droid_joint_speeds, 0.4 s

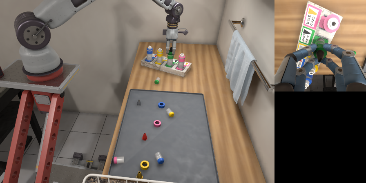R joints 50 60 68 1 52 125, 637 -548 131, 1 0 -100, -100 -7 -1, 13, tips 19 -15 145, 18 14 145, -18 4 146, -18 -4 145. Torso joints 562. Base. Camera -582 -596 739, 78 17 -60, 20 -98 -1

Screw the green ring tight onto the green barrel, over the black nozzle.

[-0.01, 0.01, -0.03, -0.01, 0.01, 1.61, 1.00, 0.000, 0.000, 0.000, 0.000, 0.000, 0.000, 0.000, 0.000, 0.000, 0.000, 0.000, 0.000, 0.000, 0.000, 0.000, 0.000]
